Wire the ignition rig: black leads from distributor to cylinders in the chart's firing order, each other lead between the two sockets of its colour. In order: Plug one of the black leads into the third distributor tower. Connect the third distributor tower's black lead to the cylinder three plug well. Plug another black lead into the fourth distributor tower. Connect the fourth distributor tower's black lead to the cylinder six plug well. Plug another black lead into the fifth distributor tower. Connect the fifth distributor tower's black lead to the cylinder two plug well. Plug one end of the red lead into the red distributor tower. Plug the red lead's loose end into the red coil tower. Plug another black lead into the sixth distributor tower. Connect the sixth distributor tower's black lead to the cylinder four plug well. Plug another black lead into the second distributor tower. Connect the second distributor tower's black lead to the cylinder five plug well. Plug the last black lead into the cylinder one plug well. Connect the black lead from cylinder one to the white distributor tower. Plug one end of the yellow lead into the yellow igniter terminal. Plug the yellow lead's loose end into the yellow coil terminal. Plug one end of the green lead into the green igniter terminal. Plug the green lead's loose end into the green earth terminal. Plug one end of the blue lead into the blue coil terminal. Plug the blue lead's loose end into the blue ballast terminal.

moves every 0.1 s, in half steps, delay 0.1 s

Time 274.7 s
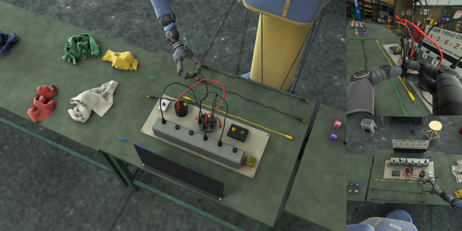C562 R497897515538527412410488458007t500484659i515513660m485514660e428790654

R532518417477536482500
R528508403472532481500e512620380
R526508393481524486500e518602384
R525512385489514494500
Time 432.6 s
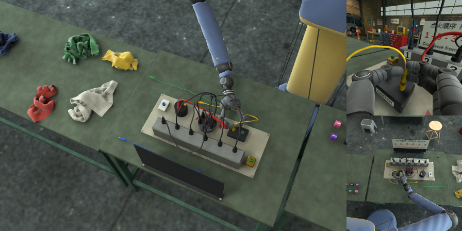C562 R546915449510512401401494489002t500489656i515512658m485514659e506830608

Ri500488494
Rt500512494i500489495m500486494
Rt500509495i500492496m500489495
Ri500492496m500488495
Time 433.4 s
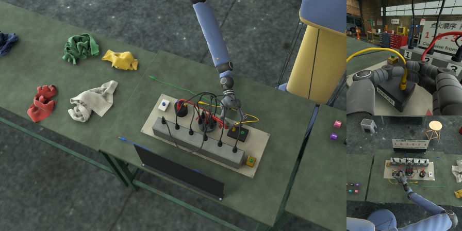C562 R546916450510512401401494489001t500490656i515511659m485515661e507831608

R505526502t500515491i500487492m500482490
R505530502
R503532503
hold
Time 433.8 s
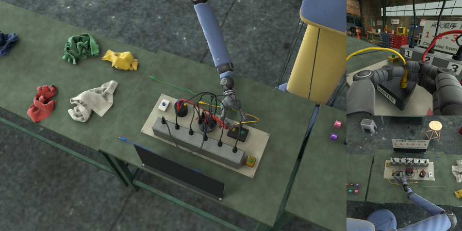C562 R546917450510512401401493490001t500490656i515511658m485515661e507832608

R503522503
R503508503
R503504503
Re498498496
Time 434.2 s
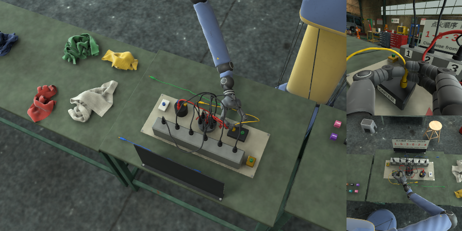C562 R546917450510513401401493489001t500490656i515511658m485515661e507832609

hold
hold
R505500502
R505498502
hold
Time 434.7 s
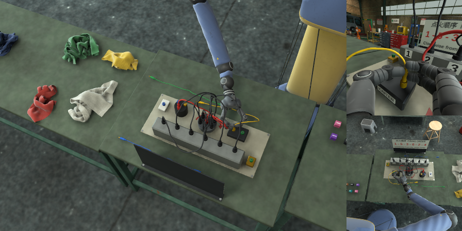C562 R546917450510513401401494489001t500490656i515511658m485516661e506831608

hold
R505502502
R504506500i500487493
Rt500509495i500491496m500486493
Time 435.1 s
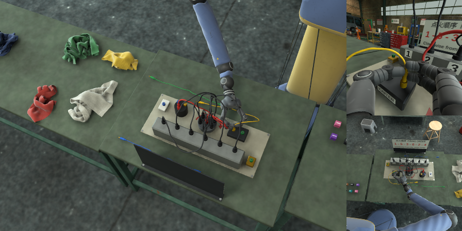C562 R546917450510512401401494489001t500490656i515511658m485516661e507831608

R503502503t500499500i500500499m500495497
Rt500492503i500506501m500501499
R503500503t500491503i500507501m500502499
R504496509t500491503i500507501m500502499
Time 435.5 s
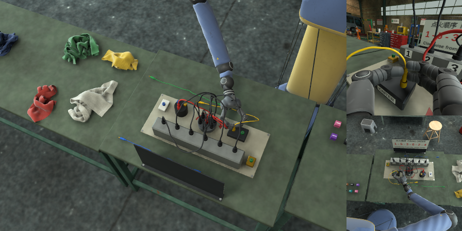C562 R546917450510513401401494489010t500484658i515515659m485517661e506831608

R503492518t500496501i500505501
R500488530t500499500i500501500
R499486533i500499500
R499490522t500501500
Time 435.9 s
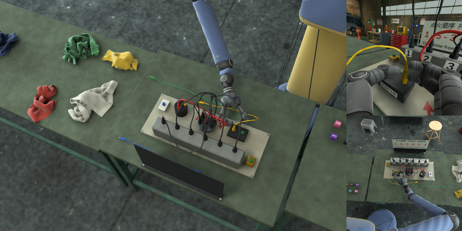C562 R546915455510513401401494489016t500480659i515519660m485518660e506828613

hold
hold
hold
R499492522
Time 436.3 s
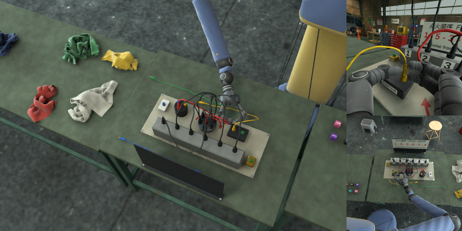C562 R546915456510512401401494489015t500481659i515518660m485518660e506828613

R492488549503500501500
R485484572509500507500
R477482584520498516500
R471482584532496523500
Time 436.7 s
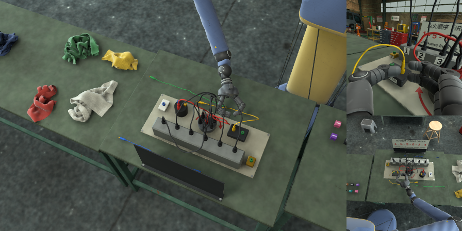C562 R542912470509521403401490489015t500481659i515518660m485518660e504817625

R470484578541494530500
R470488567545492535500
R471490560547488534500
R469494555549484534500
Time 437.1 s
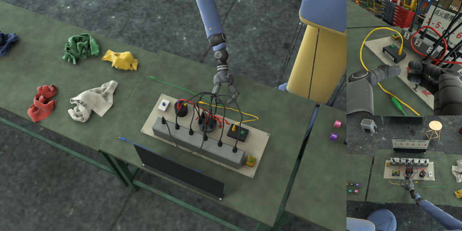C562 R535911486505552415407471477015t500481659i515518660m485518660e502795637

R468498548547482534500
R466502538547480534500
R462508533549476534500e489478479
R462512527549472534500
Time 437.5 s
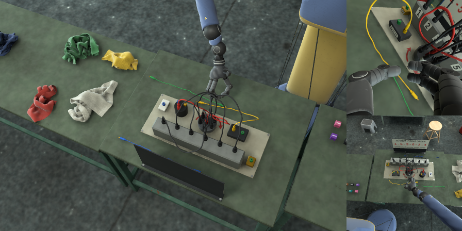C562 R528913496499577437421461453015t500481659i515518660m485518660e501786639

R457516522551466533500
R457518516552464530500
R457522512550464526500
R457524507550462525500
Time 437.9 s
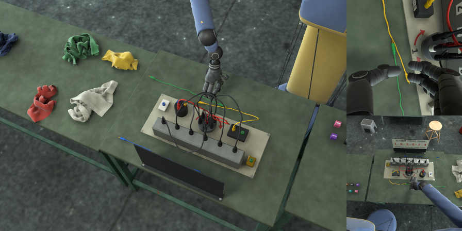C562 R518919501493594467446468422015t500481659i515518660m485518660e497790625

R458528503550462520500
R458532494546466515500
R461536486538474512500
R469536478524484510500
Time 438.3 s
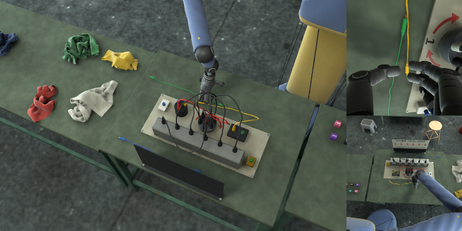C562 R508926502487599494470491405015t500481659i515518660m485518660e494796602

R481532476510494504500e500518439
R491518484
R499502492501500502500
hold
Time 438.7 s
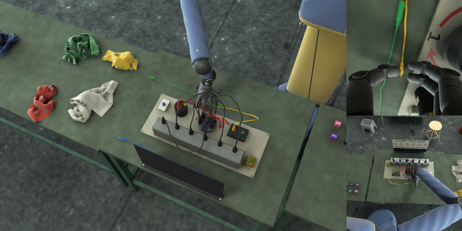C562 R505931498486599499473495404015t500481659i515518660m485518660e494799594

hold
R504498500
R507500501500498500500
R508502503500496500500
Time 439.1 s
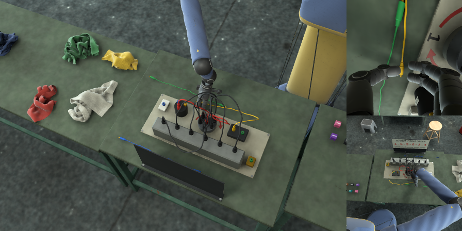C562 R505932498485599499474495404015t500481659i515518660m485518660e494799594

R508504503500494500500
R510502502501494502500
R510502502501494502500
R510502502500496500500
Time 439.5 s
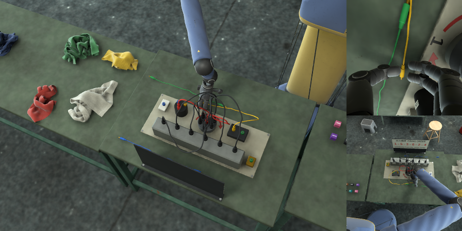C562 R507933499485599498478495403015t500481659i515518660m485518660e494800594

R503504503
R499504503
R496504502
R496504500
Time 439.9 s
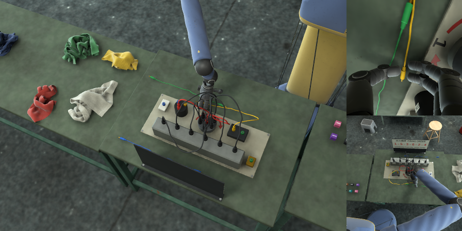C562 R506935499485599498479495402015t500481659i515518660m485518660e494800594

R494504501
R494504502
R496506502
R496506502
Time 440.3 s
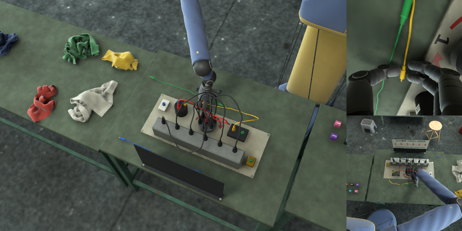C562 R505936499485599498479495402014t500481659i515517659m485518660e494801594

R503496503
Ri500502502
Ri500501501
hold
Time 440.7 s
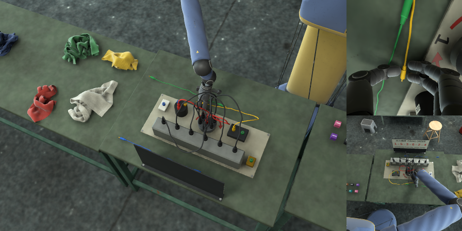C562 R505936499485599498479495402014t500481659i515517660m485518660e494801595

hold
hold
R504500500
hold
R503500501
hold
R503500501i500501501
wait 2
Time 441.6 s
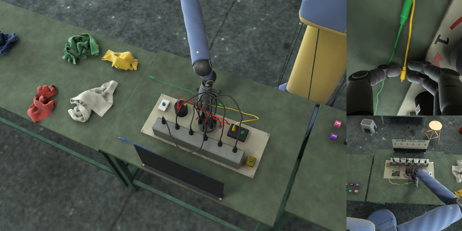C562 R505936499485599498479495402014t500481659i515517660m485518660e494801595

R501500502496500502500
R501500502494500502500t500504500i500497501m500496500
R499500503493500503500t500505500i500496501m500495500
R501502502492500501500
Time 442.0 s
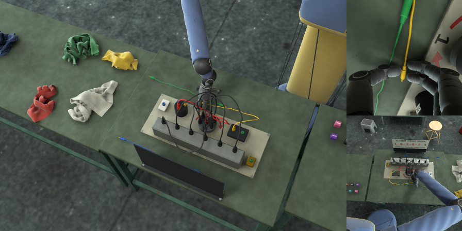C562 R505936499484599494479491403009t500484658i515515660m485516660e494800598

R501504502t500504500i500495500m500495500
Rt500503500i500495500m500495500
Rt500500499i500499500m500499500
Rt500502498i500497499m500497498
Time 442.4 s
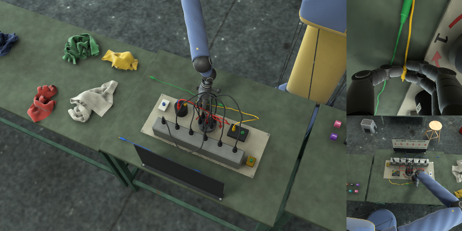C562 R504936499484598492479489403004t500486658i515512660m485512661e494800600

R503504501
hold
hold
R503496501
hold
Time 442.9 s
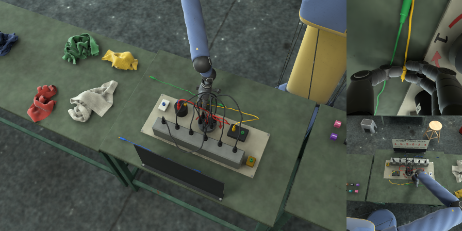C562 R504936499484598492479489403004t500485658i515512659m485512660e494800600

hold
hold
Rt500503499
Rt500502499i500499499m500499499
Rt500499500i500502500m500502500
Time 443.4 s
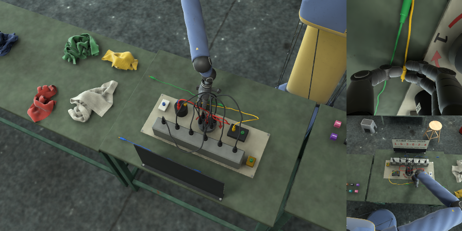C562 R504936499484598492479489403004t500485658i515512660m485512660e494800600

Rt500496501i500505500m500505500
Rt500495501i500506500m500505500
Rt500495501m500504500
Rt500496501
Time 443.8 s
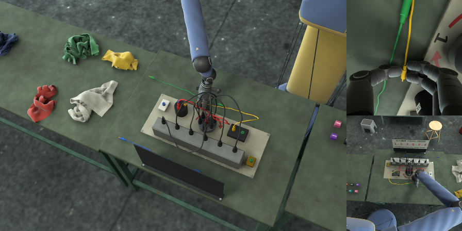C562 R504936499484598492479489403012t500482658i515516660m485517660e494800600

Rt500497501
Rt500497501
R504496500
R507494501
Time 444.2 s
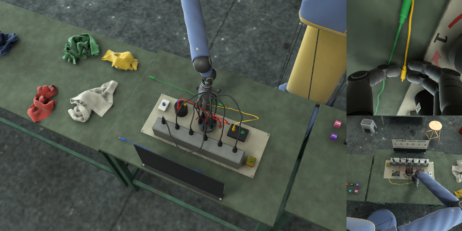C562 R504936499484598492479489403016t500480658i515518660m485518660e494800600

R507494501t500499501
hold
Rt500502500
hold
hold
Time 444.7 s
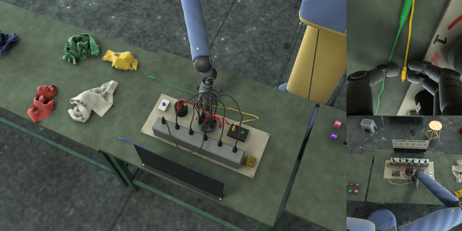C562 R505936499484598492479489403016t500480659i515518660m485518660e494800600

R500496500503502501500
R497496499504506500500
R495496498508508499500
R495496498508508499500
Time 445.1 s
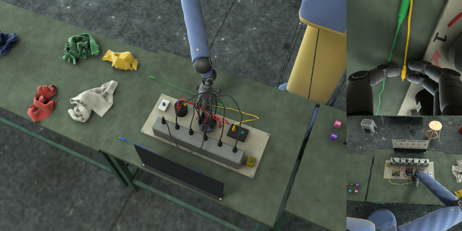C562 R504935499484599496476492403015t500480659i515518660m485518660e494800597

R495500498
R494504502502502499500
R503496503500500500500i500501501
Ri500501502
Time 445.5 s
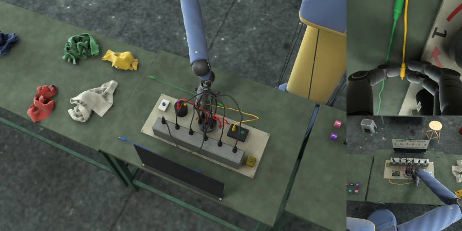C562 R503936499485599498473494404015t500480659i515518659m485518660e494801596

hold
hold
hold
hold
R504498500502500499500
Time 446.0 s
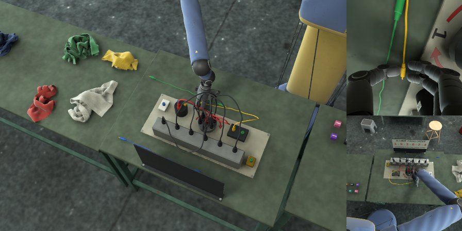C562 R503935499485599498474494404015t500480659i515517660m485518660e494801595

R503500501
hold
R503500501i500502501
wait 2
R504498509i500501501
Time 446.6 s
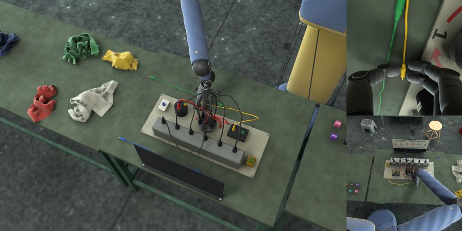C562 R503936499485599498474494404015t500480659i515517660m485518660e494801595

R508496518
R509498527t500501500
R511500530501502502500
R511502532i500499500
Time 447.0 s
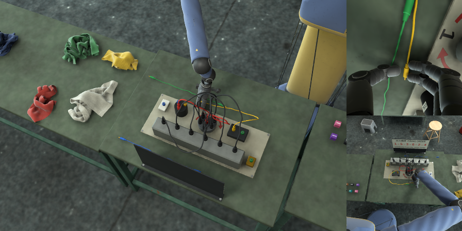C562 R505936504485599498473494404015t500481659i515518660m485518660e494800599

R512500529
R510500528i500499500
R508500523t500499500m500499500
R505496511
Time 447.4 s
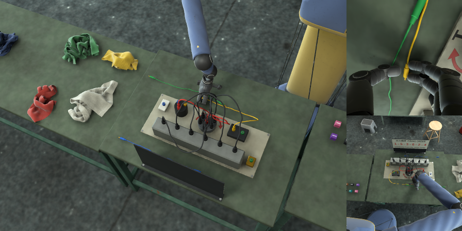C562 R506936509485599499473494404014t500482659i515518660m485518660e494799603

R501494497i500499500
hold
hold
hold
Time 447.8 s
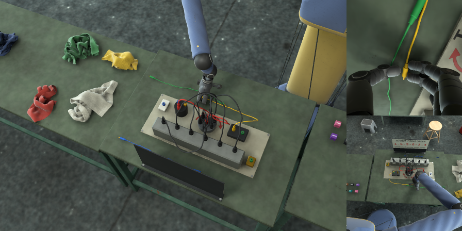C562 R506936509485599499473495404014t500481659i515517660m485517660e494799603

hold
hold
R501496497502504499500
R499496494502512499500
R499498494500514500500
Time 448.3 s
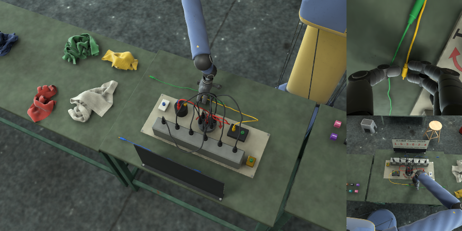C562 R506935509485599500469495405014t500481659i515517660m485517660e494800602

R499502498
R496504502500502500500
R494504502
R503496501i500501501
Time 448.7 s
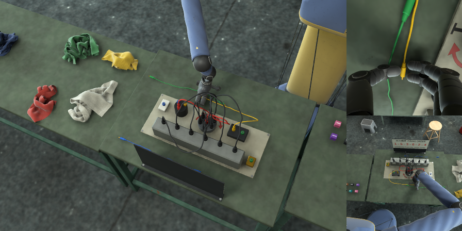C562 R505936508485599500465495406013t500481658i515516659m485517660e494800601

hold
Ri500502501
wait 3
R503500501
hold
R503500501
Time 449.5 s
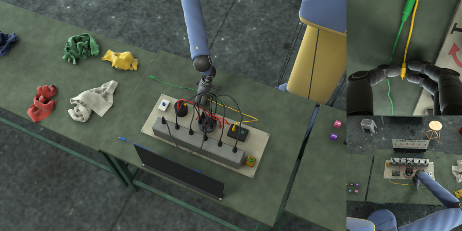C562 R505936508485599500466495406014t500481659i515517659m485517660e494800601

Ri500502502
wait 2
Rt500505500i500496501m500495500
hold
Rt500505500m500495500
Rt500498500i500496501m500495500
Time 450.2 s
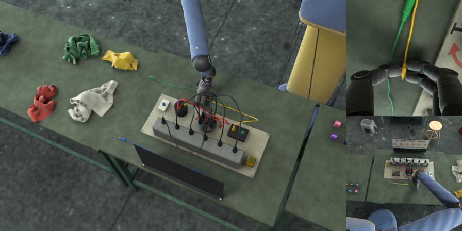C562 R505936508485599500465495406006t500485658i515514659m485513660e494800601

R504498500i500496501m500499500
Rt500501499i500499500m500499499
Rt500504498
Rt500505498m500499499
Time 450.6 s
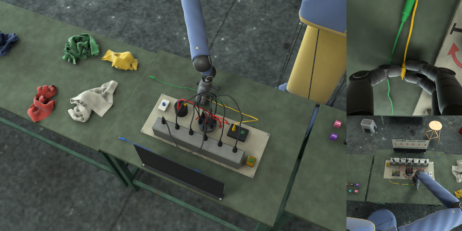C562 R505936508485599500465495406005t500484658i515512659m485512660e494800601

hold
R503498501m500498499
Ri500499500
hold
hold
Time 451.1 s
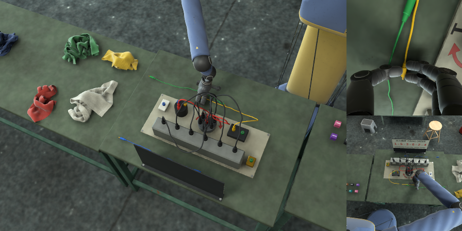C562 R505936508485599500466495406005t500485658i515512659m485512660e494800601

hold
R503478501
R503458501498502501500
R497440503492510501500
R493434505484520503500
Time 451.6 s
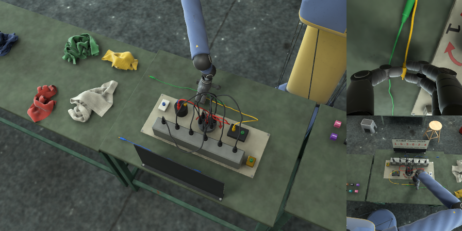C562 R505931508485599499464494407005t500485658i515513660m485512660e494797605

R484438509472534505500
R479448511463544505500
R477456512458548503500
R476464510456548499500
